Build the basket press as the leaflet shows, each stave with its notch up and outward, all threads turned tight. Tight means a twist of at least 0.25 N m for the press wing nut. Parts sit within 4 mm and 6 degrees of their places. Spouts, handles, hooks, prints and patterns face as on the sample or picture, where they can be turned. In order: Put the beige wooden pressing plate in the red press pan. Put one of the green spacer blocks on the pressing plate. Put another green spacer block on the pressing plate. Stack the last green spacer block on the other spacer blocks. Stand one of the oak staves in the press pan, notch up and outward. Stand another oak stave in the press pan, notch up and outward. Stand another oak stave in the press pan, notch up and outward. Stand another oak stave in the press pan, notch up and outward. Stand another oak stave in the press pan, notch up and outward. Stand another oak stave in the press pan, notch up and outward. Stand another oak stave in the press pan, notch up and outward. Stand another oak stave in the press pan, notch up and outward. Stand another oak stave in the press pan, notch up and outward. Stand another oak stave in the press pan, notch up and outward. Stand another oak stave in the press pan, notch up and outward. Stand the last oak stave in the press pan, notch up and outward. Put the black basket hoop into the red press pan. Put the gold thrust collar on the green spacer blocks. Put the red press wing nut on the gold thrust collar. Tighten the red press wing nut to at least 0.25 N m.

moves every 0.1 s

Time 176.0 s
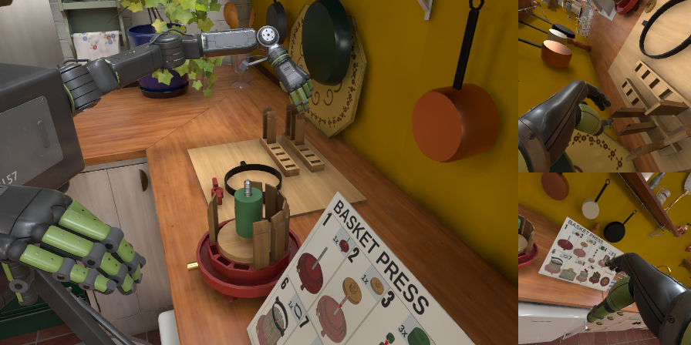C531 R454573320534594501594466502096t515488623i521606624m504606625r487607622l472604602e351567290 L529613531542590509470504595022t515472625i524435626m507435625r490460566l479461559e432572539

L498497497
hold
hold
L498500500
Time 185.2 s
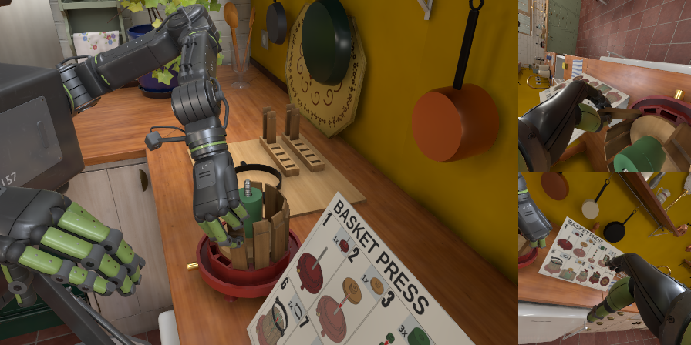C531 R454574319534594501594466502096t515488623i521606624m504606625r487607622l472604602e351567290 L488609379545589509516482597007t514464624i523442625m506441625r490457555l478458550e462546471

L501499508494500501500e503506515
L500499507493500502500e502505515
L500500507494500502500e502506514
L501500508495500501500
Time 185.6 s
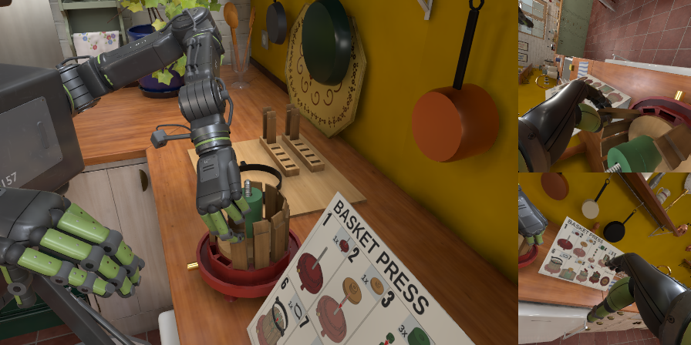C531 R454574319534594501594466502096t515488623i521606624m504606625r487607622l472604602e351567290 L488609381543590502516491598007t514464624i523442625m506441625r490457555l478458550e463548477

L501500508495500501500
L501501508494500501500
L501501507494500501500
L500501507495500501500
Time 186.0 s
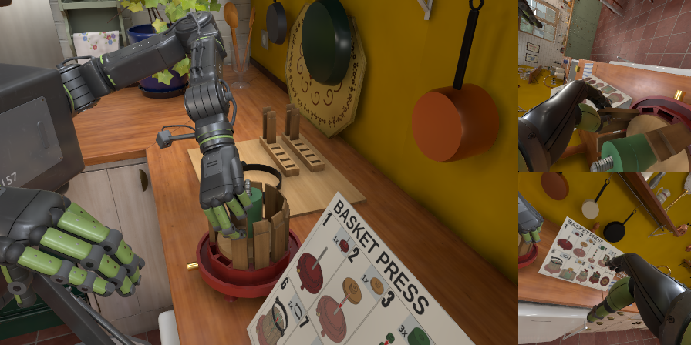C531 R454574319534594501594466502096t515488623i521606624m504606625r487607622l472604602e351567290 L489610384542590493516500599007t514464624i523442625m506441625r490457555l478458550e463551483

L500501507496500501500
L500502506497500501500
L500504505498500500500
L500505503499500500500
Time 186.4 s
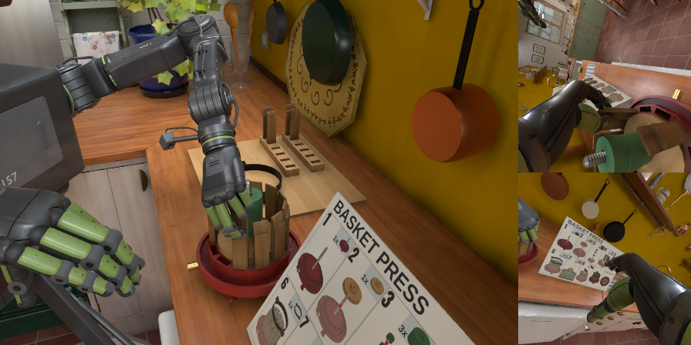C531 R454574319534594501594466502096t515488623i521606624m504606625r487607622l472604602e351567290 L489612385542590490516504599007t514464624i523442625m506442625r490457555l478458550e464553487

L499505502
L499505502
L499505502
L500505502
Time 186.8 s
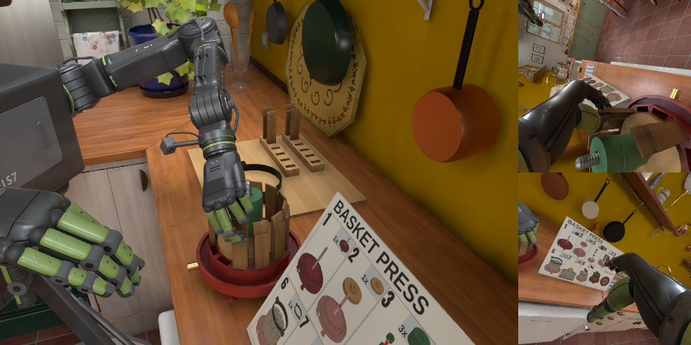C531 R454574319534594501594466502096t515488623i521606624m504606625r487607622l472604602e351567290 L489615385541591490516504599007t514464624i523442625m506442625r490457555l478458550e464554487

L499503502
hold
L499499501
hold
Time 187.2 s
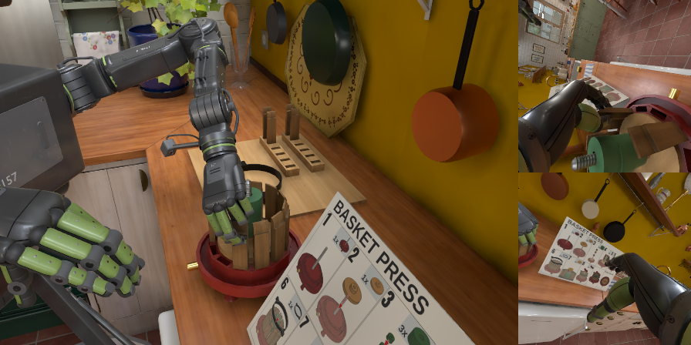C531 R454574319534594501594466502096t515488623i521606624m504606625r487607622l472604602e351567290 L489615385541591490516504599007t514464624i523442625m506442625r490457555l478458550e464555487

Lt502482494i499510497
Lt501491497i499505498m500504498
Lt500501500i499500500m500499500
Lt500502500i499497500m500497500
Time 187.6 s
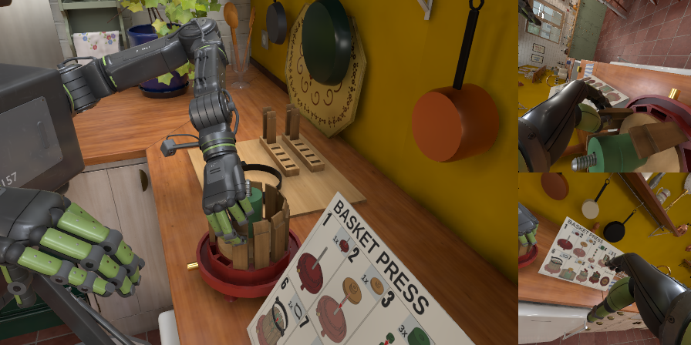C531 R454574319534594501594466502096t515488623i521606624m504606625r487607622l472604602e351567290 L489615385541591490516504599009t514466625i523442626m506441625r490457555l478458550e464555487

Lt500504500i500495500m500496500
Lt500506500i500494500m500494500r500501502l500502502
Lm500497501r500501504l500501503
Lt501503500r500502507l501502506
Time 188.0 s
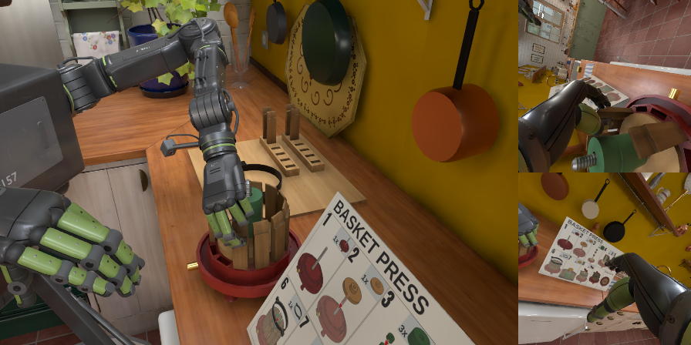C531 R454574319534594501594466502096t515488623i521606624m504606625r487607622l472604602e351567290 L489615385541591490516504599021t514471625i523435626m506435625r490459558l478459553e464555487

Ll500500504
Lr500500503l500500502
Li501500500m500499500r500500502l500500502
L500493502r500500502
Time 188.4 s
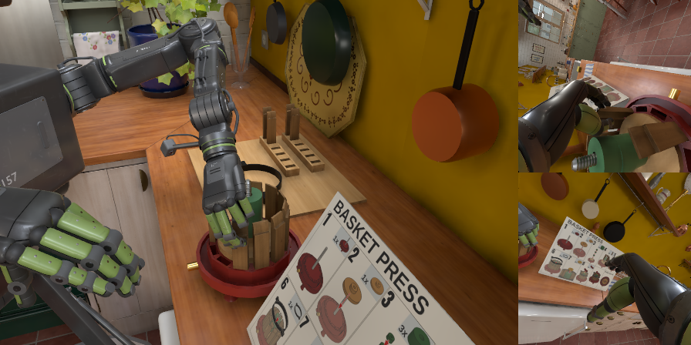C531 R454574319534594501594466502096t515488623i521606624m504606625r487607622l472604602e351567290 L489615385541591490516504599021t515472625i524435626m506435626r490460563l478460557e464555487

L500483502r500500502
L500469504r500500502l501500501e495487504
L500456507e493483508
L504451520499498500500e491486519
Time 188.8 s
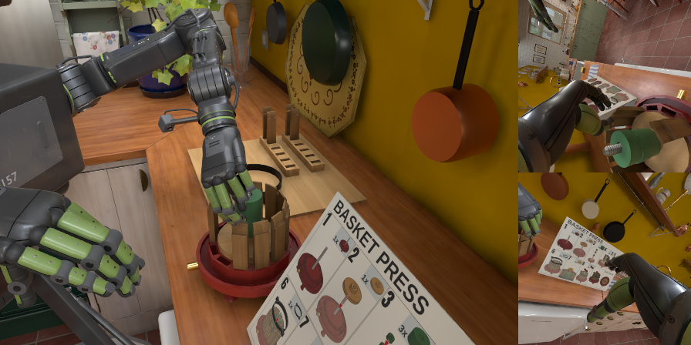C531 R454573319534594501594466502096t515488623i521606624m504606625r487607622l472604602e351567290 L489600387541590489516504599022t515472625i524435626m506435626r490460566l479460558e462550489

L510454538500496500500l500501501e488491533
L515466554500495500500e485498543
L517478562500495500500e484506547
L517490566500494500500e482513548
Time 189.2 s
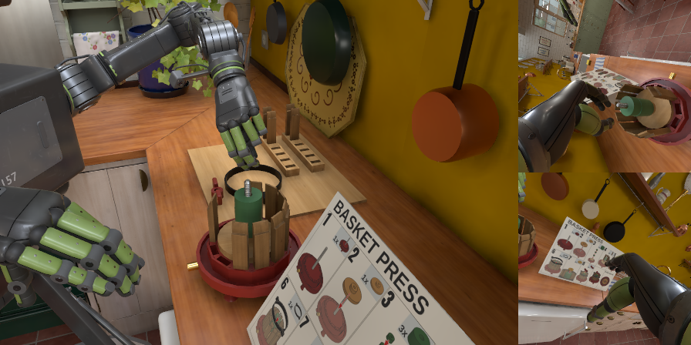C531 R454573320534594501594466502096t515488623i521606624m504606625r487607622l472604602e351567290 L495588410542590492509505600022t515472625i524435626m506435626r490460566l478461559e455549507

L518497566500494500500e480516546
L518503566501494500500e478519543
L518505565501494500500e477521539
L517508565501494500500e477524535
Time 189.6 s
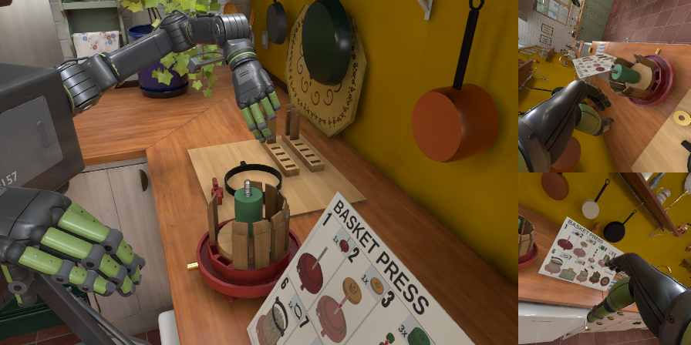C531 R454574319534594501594466502096t515488623i521606624m504606625r487607622l472604602e351567290 L501590439543590496500505600022t515472625i524435626m506435626r490460566l478461559e445557526

L517510565500493500500e476522531
L518511565500493500500
L518511565501494500500
L518511565501494500500
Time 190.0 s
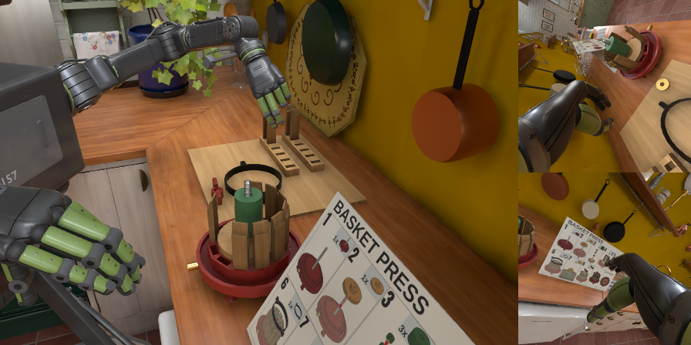C531 R454573320534594501594466502096t515488623i521606624m504606625r487607622l472604602e351566290 L508595468543590500491505599022t515472625i524435626m506435626r490460566l478461559e433567538

L518511564501493500500
L517511564501493500500
L517511564500494500500
L517511564500494500500
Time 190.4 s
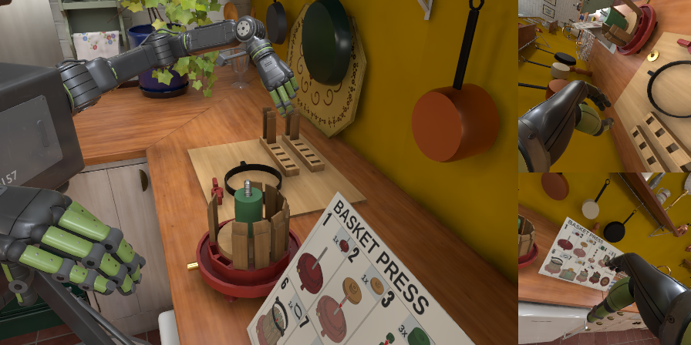C531 R454573320534594501594466502096t515488623i521606624m504606625r487607622l472604602e351566290 L515600496542591504481505598022t515472625i524435626m506435626r490460566l478461559e425573543

L517511564501494500500
L517511564501494500500
L517511564501494500500
L516511560501495500500
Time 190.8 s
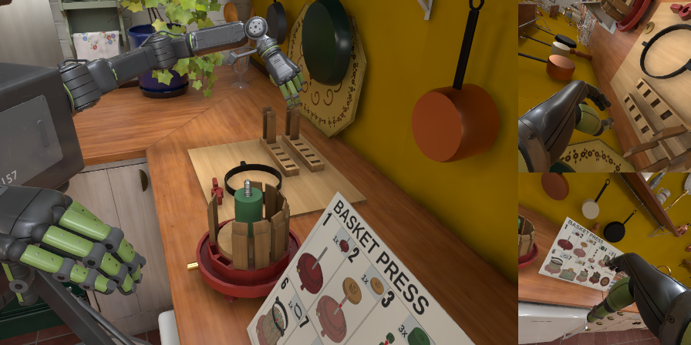C531 R454573320534594501594466502096t515488623i521606624m504606625r487607622l472604602e351566290 L521605521542591507474505596022t515472625i524435626m506435626r490460566l478461559e425574543

Re500500501 L515512554501496500500e513493492
L511513541
L506511527501498499500
L502510514
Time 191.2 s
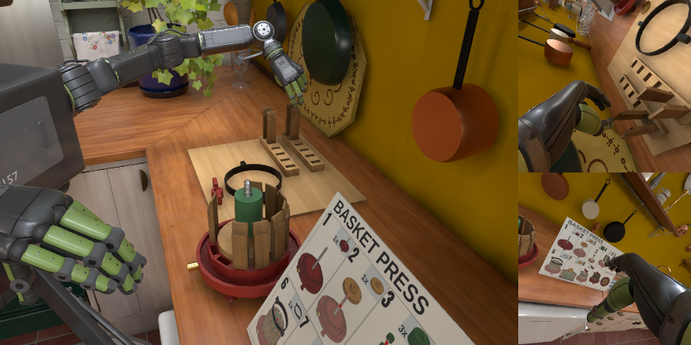C531 R455573320534594501594466502096t515488623i521606624m504606625r487607622l472604602e351566290 L525611539541591509470504595022t515472625i524435626m506435626r490460566l478461559e430573540

hold
hold
hold
hold
hold
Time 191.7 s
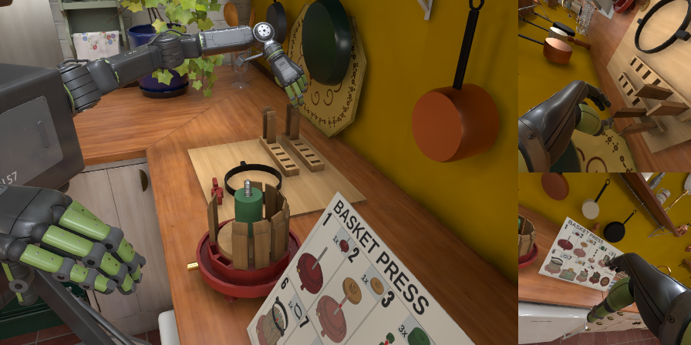C531 R454573320534594501594466502096t515488623i521606624m504606625r487607622l472604602e351566290 L526612540541590510470504595022t515472625i524435626m506435626r490460566l478461559e430573540

L499499498
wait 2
L498498499
hold
L498499499
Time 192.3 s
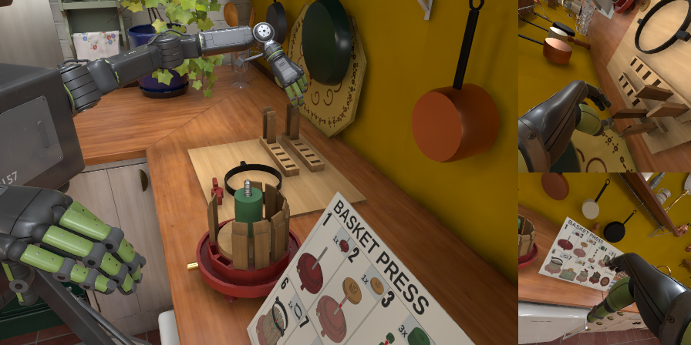C531 R454573320534594501594466502096t515488623i521606624m504606625r487607622l472604602e351566290 L526612540541590510470504595022t515472625i524435626m506435626r490460566l478461559e430573540

L499506500
L499514501499501500500
L498520501
L498522500500501500500
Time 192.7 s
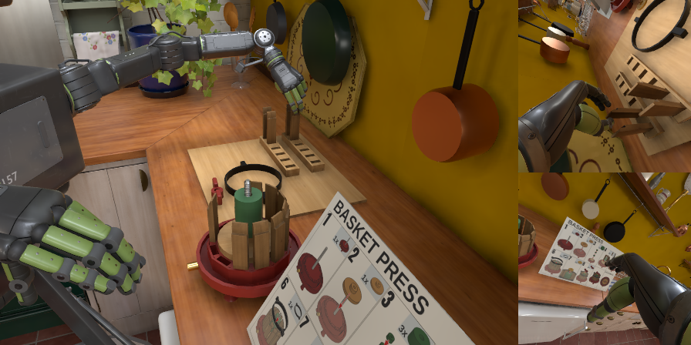C531 R454573320534594501594466502096t515488623i521606624m504606625r487607622l472604602e351566290 L526616540541591509470504595022t515472625i524435626m506435626r490460566l478461559e430574540

L498518500
L499512499500501500500
L499506499
hold
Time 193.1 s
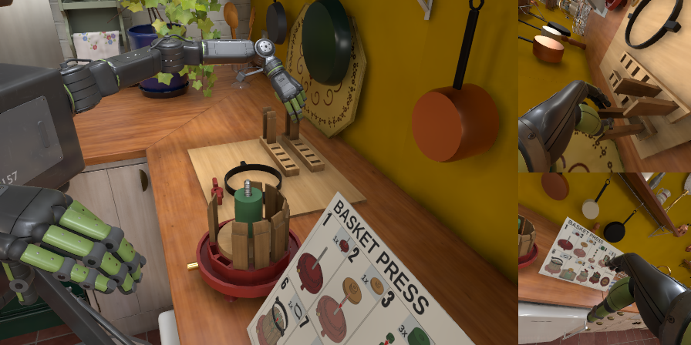C531 R454573320534594500594466502096t515488623i521606624m504606625r487607622l472604602e351566290 L526624540541591508471504596022t515472625i524435626m506435626r490460566l478461559e431575540

hold
hold
Lt500494500i500506500m500506500
hold
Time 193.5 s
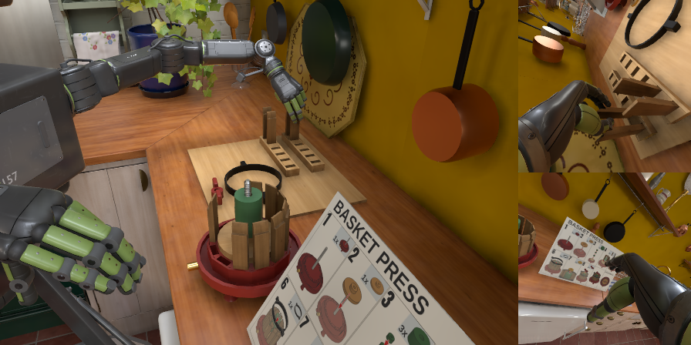C531 R454573320534594501594466502096t515488623i521606624m504606625r487607622l472604602e351566290 L526624540541591508472504596021t515471625i524435626m506435626r490460566l478461559e431575540

Lt500494500i500507500m500506500
Lt500495500i500507500m500506500
Lt500499500m500506500
Lt500495498i499504498m500503498
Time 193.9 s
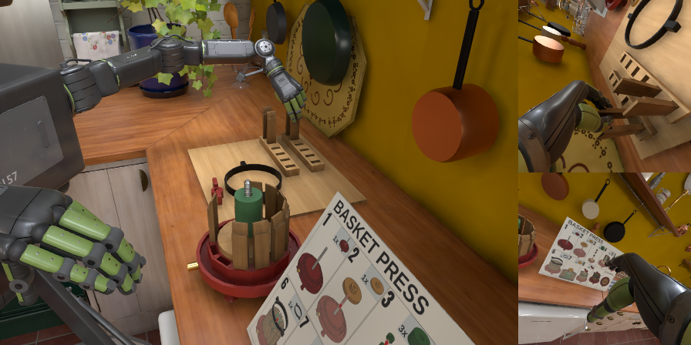C531 R454573320534594501594466502096t515488623i521606624m504606625r487607622l472604602e351566290 L526624540541591508472504596009t515467625i525443627m506443627r490460566l478461559e431575540

Lt501486495i498506497m500504497r500500498l501500499
Lt502478492i498508496m499506496r500500497l501500497
Lt502478492i498510497m499509496
Li498510496r500500497l501500497
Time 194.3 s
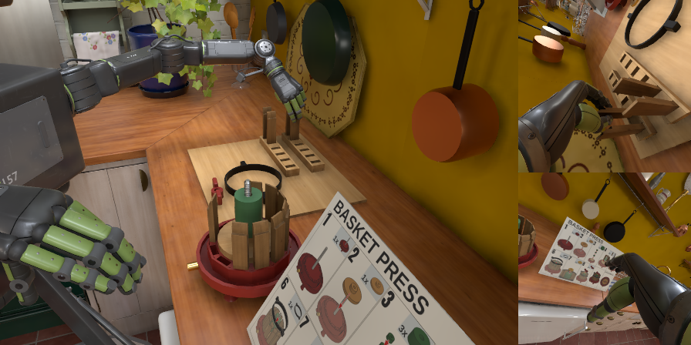C531 R454573320534594501594466502096t515488623i521606624m504606625r487607622l472604602e351566290 L526624540541591508472504596007t515465624i524443626m506443625r490460563l479461557e431575540

L499493499i497511496r500500497
L499486500m500509495l500500498
L497477496r500500497l500500498
L493470489
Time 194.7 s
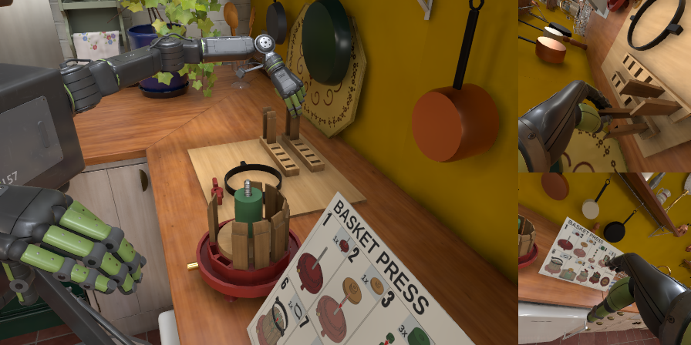C531 R455573320534594500594466502096t515488623i521606624m504606625r487607622l472604602e351566290 L525619540541591508472504596007t515465624i524443626m507443625r490460560l479461554e430575540

L485470475501502500500t503479492m499509496r500499497l500499498
L476475457501504501500
L470481445502507501500
L468486440502509502500r500499499l500499499
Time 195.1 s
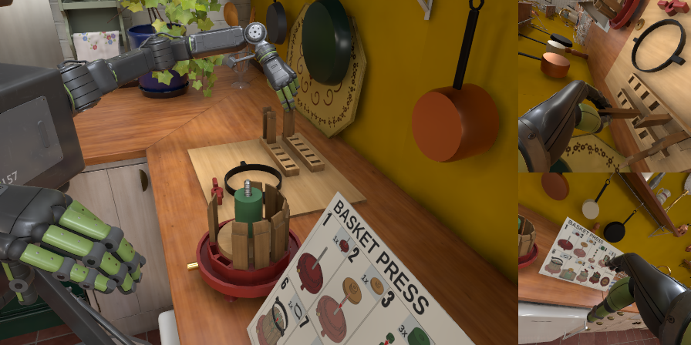C531 R454573320534594501594466502096t515488623i521606624m504606625r487607622l472604602e351566290 L517609523541591508477502597006t515465624i524443626m506443625r490459557l479460552e422576545

L468489439502510502500
L468491439503511502500
L467491440503511502500r499499499l500499499
L467490439503512503500
